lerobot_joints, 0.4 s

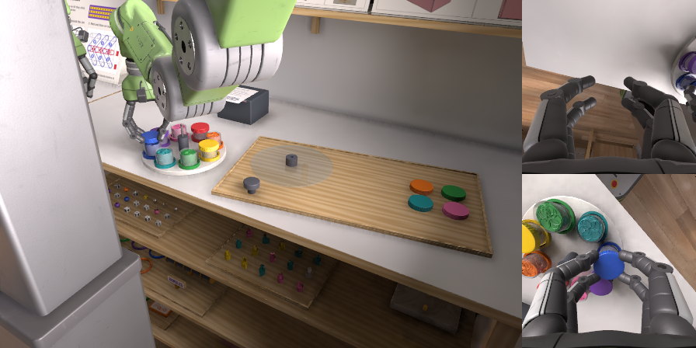R joints -60 35 9 61 131 133 57, 353 275 868, 0 0 -100, -70 72 0, 26, tips 19 -21 145, 18 21 146, -18 21 145, -18 -21 145. L joints 50 -26 86 52 59 -147 113, 328 496 935, 0 0 -100, 23 -97 0, 40, tips 18 28 147, 18 -28 147, -18 -28 146, -18 28 147. Torso joints 723. Base. Camera -256 -385 1277, 74 43 -52, 51 -86 1
{"right_j1.pos": -60.1, "right_j2.pos": 35.1, "right_j3.pos": 9.2, "right_j4.pos": 60.8, "right_j5.pos": 131.1, "right_j6.pos": 132.7, "right_j7.pos": 57.1, "right_grip.pos": 20, "right_thumb_x.pos": 19.3, "right_thumb_y.pos": -20.6, "right_thumb_z.pos": 145.3, "right_index_x.pos": 18.4, "right_index_y.pos": 21.0, "right_index_z.pos": 145.5, "right_middle_x.pos": -18.4, "right_middle_y.pos": 20.8, "right_middle_z.pos": 145.3, "right_ring_x.pos": -18.4, "right_ring_y.pos": -20.8, "right_ring_z.pos": 145.3, "left_j1.pos": 50.1, "left_j2.pos": -26.3, "left_j3.pos": 86.4, "left_j4.pos": 52.1, "left_j5.pos": 59.0, "left_j6.pos": -146.9, "left_j7.pos": 112.6, "left_grip.pos": 32, "left_thumb_x.pos": 18.2, "left_thumb_y.pos": 28.4, "left_thumb_z.pos": 146.6, "left_index_x.pos": 18.4, "left_index_y.pos": -27.8, "left_index_z.pos": 146.8, "left_middle_x.pos": -18.4, "left_middle_y.pos": -27.6, "left_middle_z.pos": 146.1, "left_ring_x.pos": -18.4, "left_ring_y.pos": 28.2, "left_ring_z.pos": 147.0, "t1.pos": 722.5, "forward.pos": 0.0, "left.pos": 0.0, "turn_left.pos": 0.0}

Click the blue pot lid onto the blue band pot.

{"right_j1.pos": -60.0, "right_j2.pos": 35.1, "right_j3.pos": 8.8, "right_j4.pos": 60.7, "right_j5.pos": 131.6, "right_j6.pos": 132.0, "right_j7.pos": 57.5, "right_grip.pos": 8, "right_thumb_x.pos": 18.3, "right_thumb_y.pos": -0.5, "right_thumb_z.pos": 136.3, "right_index_x.pos": 21.4, "right_index_y.pos": -10.0, "right_index_z.pos": 131.5, "right_middle_x.pos": -15.4, "right_middle_y.pos": -8.2, "right_middle_z.pos": 132.3, "right_ring_x.pos": -15.4, "right_ring_y.pos": 9.2, "right_ring_z.pos": 131.3, "left_j1.pos": 50.1, "left_j2.pos": -26.2, "left_j3.pos": 86.4, "left_j4.pos": 52.0, "left_j5.pos": 59.0, "left_j6.pos": -146.9, "left_j7.pos": 112.6, "left_grip.pos": 32, "left_thumb_x.pos": 18.1, "left_thumb_y.pos": 28.5, "left_thumb_z.pos": 146.9, "left_index_x.pos": 18.4, "left_index_y.pos": -27.4, "left_index_z.pos": 146.5, "left_middle_x.pos": -18.4, "left_middle_y.pos": -27.6, "left_middle_z.pos": 146.0, "left_ring_x.pos": -18.4, "left_ring_y.pos": 28.9, "left_ring_z.pos": 147.2, "t1.pos": 722.5, "forward.pos": 0.1, "left.pos": 0.1, "turn_left.pos": 0.0}
